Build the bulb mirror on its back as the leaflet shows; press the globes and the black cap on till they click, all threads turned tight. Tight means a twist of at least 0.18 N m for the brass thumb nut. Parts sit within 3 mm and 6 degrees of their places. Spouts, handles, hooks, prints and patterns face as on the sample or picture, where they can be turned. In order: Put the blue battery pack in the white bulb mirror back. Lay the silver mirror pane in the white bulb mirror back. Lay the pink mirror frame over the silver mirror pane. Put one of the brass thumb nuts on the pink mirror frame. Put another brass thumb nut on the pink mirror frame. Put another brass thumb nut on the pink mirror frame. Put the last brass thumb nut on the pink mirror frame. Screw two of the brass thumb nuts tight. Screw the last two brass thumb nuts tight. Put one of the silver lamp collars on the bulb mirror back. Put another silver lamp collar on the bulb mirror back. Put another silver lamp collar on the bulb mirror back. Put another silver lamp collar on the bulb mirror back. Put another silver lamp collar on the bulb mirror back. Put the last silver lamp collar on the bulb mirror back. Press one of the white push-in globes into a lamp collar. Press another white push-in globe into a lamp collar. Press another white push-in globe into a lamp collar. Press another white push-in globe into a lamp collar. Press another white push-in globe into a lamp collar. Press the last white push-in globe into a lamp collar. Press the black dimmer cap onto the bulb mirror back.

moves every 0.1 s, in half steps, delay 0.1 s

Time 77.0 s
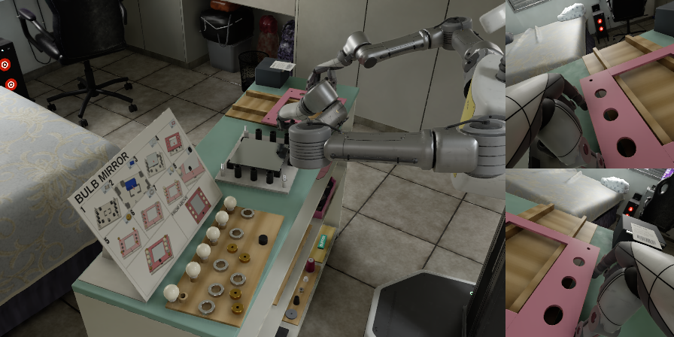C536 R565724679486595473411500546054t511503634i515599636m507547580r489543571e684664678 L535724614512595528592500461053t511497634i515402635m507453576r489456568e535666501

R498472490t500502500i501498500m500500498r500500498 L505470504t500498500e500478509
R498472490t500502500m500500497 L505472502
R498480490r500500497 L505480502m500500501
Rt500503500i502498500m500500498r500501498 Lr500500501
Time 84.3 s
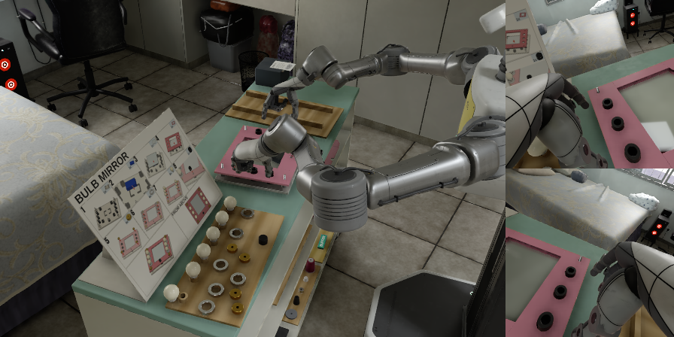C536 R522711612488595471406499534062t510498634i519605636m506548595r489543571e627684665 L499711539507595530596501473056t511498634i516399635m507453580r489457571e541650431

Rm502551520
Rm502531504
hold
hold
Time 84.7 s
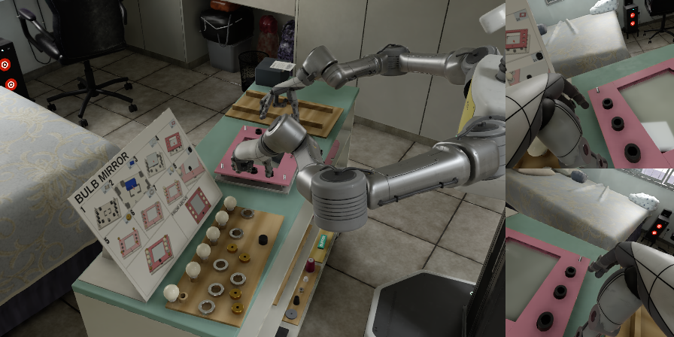C536 R522711612488595471406499534103t509490633i525608636m507609636r489543571e627684665 L499711539507595530596501473056t511498634i516399635m507453580r489457571e541650431

R503492499502492501500t501507501i500501499m500496499 L499492487498506499500t501496500i500504500
R502484501504484502500t502510501i500498499m500492499 L498486471497514501500t501493500i500507500
R501474507508478501500t502512501i501495499m500489500 L499484449495524502500t502490500i500510500
R502472510508472501500t502511500i501494498m500489500 L499488434492530503500t502489500i500511500
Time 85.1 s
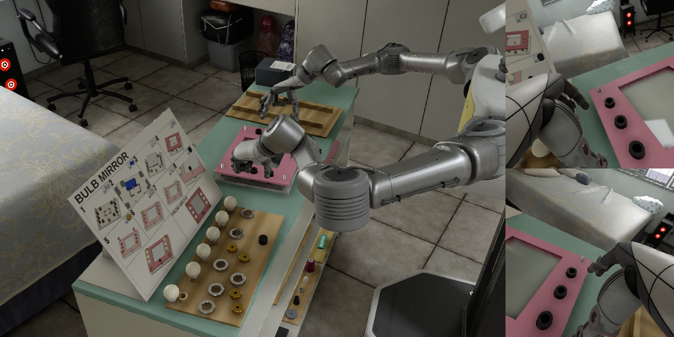C536 R522710613489595471404498529096t510496634i525607637m507608635r489543571e627682665 L499710537509595528595501468051t511495634i516403635m507453580r489457571e542648428

R503472517509466504500t502511500i500493499m500489500 L496490426491534505500t502489500i500511500
R502476525509464504500t502511500i500492500m500489500 L495494423491536505500t500498500i500502500
R503480528509464504500t502511500i500490500m500489500 L496496421491538505500t500498500i500502500m500500498r500499499e534458463
R505480528509466504500t502511500i500489500m500489500 L496498421491538505500t500501500i500502500m499500500r500500501
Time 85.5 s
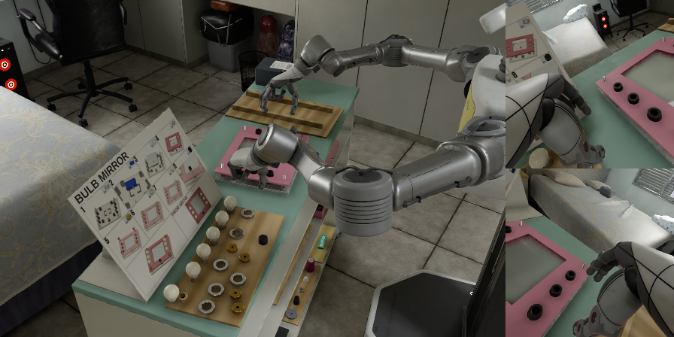C536 R523705616494597476400495506071t512509634i525598635m507594635r489543571e629676668 L498708522512597520585501447034t513483634i516415635m507453580r489457571e550641418

R506482531508466506500t502510500i500489500m500489500 L496498421493536506500t500498500i500505500r500500501
R505486533508464506500t501509500i500489500m500489500 L497500420492536507500t500498500m500500501
R503488532507464508500t500502500i500489500m500495500 L497502420492538507500t500497500
R503490532507464508500t500501500i500495500m500496500 L496504421492538507500t499500500i500502500
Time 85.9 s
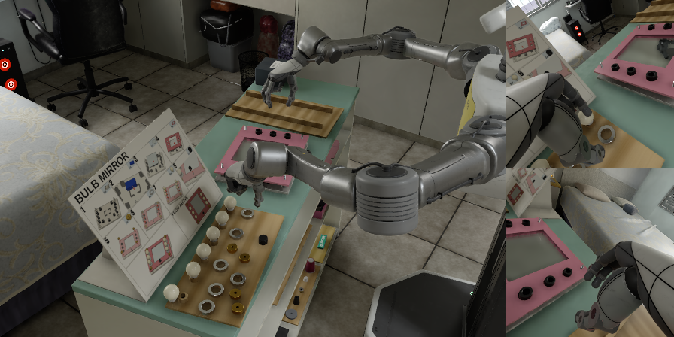C536 R523702623496598481402492480044t514522634i526584635m507580635r489543571e632670670 L497709505511599512568501426032t513483634i516417635m506453580r489457572e557634410

R505492533506464505500t500498500i500501500m500499500 L498506422492538507500t500499500i500503500m500500498r500500498
R507492534506464507500t500502500i500501500m500498500r500500498 L498506422492538507500t500499500i500501500m500500501r500500499
R507492534507466508500t500500501i500498500r499500500 L498508422494538508500t500497500i500502500m500501500
R506494536507466510500t500499500i500499500m500501500r500500501 L500512423494536508500t500498500i500499500m500500501r500500501
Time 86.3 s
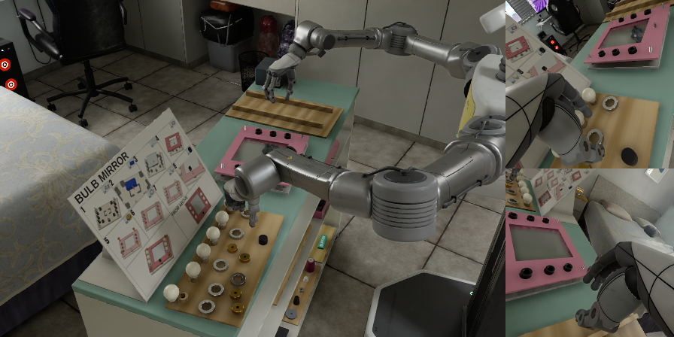C536 R524700629495599484411488455040t514522634i526580635m507577635r489543571e632667671 L495710488508600505546501411029t513482634i516420635m507453579r489457570e563633405

R504494535505464509500t500503500i500499500m500499500r500500499 L501518426496536509500
R505496533505464509500t500502500i500499500m500501500r501500500 L499522434497534507500
R506496531503466508500t500504500m500499500r500500499 L499526453498528505500i500499500
R506498531503468508500t500503500m500499500r500500499 L502526472498520504500e490508507
